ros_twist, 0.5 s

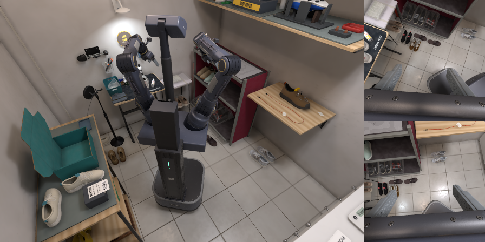R 339 -226 472, 31 -39 -87, -79 -62 0, 110. L 361 218 453, 41 -29 -87, -57 -82 0, 88. Base. Camera -859 -251 1094, 70 16 -70, 18 -98 -4

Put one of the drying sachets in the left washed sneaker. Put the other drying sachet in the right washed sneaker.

right_twist: {linear: {x: 0.000, y: 0.001, z: 0.000}, angular: {x: 0.00, y: 0.00, z: 0.00}}
right_gripper: {position: 0.110}
left_twist: {linear: {x: 0.000, y: 0.001, z: 0.000}, angular: {x: 0.00, y: 0.00, z: 0.00}}
left_gripper: {position: 0.088}
cmd_vel: {linear: {x: -0.002, y: -0.004}, angular: {z: -0.041}}
